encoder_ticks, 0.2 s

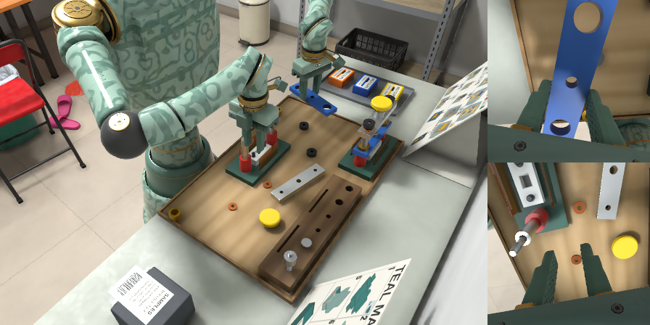R joints 77 29 -76 108 119 -124 28, 435 -104 163, 1 -1 -100, 100 0 1, 28. L joints 69 51 -76 118 108 -111 83, 404 218 113, 0 0 -100, -31 -95 0, 39. Torso joints 356. Base. Camera 870 -676 822, -45 54 -71, 79 61 -4
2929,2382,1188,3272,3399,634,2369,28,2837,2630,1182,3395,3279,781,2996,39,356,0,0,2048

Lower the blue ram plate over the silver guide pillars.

2904,2487,1209,3326,3396,642,2311,28,2886,2595,1177,3409,3341,735,2961,29,356,0,0,2048
